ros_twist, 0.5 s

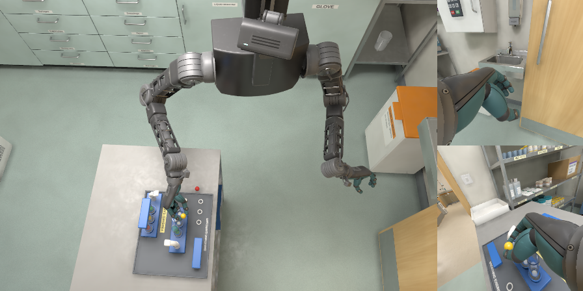R 500 -337 175, 58 44 -69, 61 -79 0, 8, tips 15 31 124, 15 63 125, 7 44 64, -10 42 56. L 415 458 94, 45 38 -81, 45 -88 -16, 41, tips 15 -19 124, 24 -75 125, 6 -75 125, -10 -40 66. Camera 848 -164 1570, -42 0 -91, 6 100 -3

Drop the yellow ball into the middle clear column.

right_twist: {linear: {x: 0.001, y: -0.063, z: -0.016}, angular: {x: 0.01, y: -0.03, z: 0.09}}
right_gripper: {position: 0.000}
right_thumb: {thumb_x: 0.000, thumb_y: 0.000, thumb_z: 0.000}
right_index: {index_x: 0.000, index_y: 0.000, index_z: 0.000}
right_middle: {middle_x: 0.000, middle_y: 0.000, middle_z: 0.000}
right_ring: {ring_x: 0.000, ring_y: 0.000, ring_z: 0.000}
left_twist: {linear: {x: 0.000, y: 0.000, z: 0.000}, angular: {x: 0.00, y: 0.00, z: 0.00}}
left_gripper: {position: 0.041}
left_thumb: {thumb_x: 0.000, thumb_y: 0.000, thumb_z: 0.000}
left_index: {index_x: 0.000, index_y: 0.000, index_z: 0.000}
left_middle: {middle_x: 0.000, middle_y: 0.000, middle_z: 0.000}
left_ring: {ring_x: 0.000, ring_y: 0.000, ring_z: 0.000}
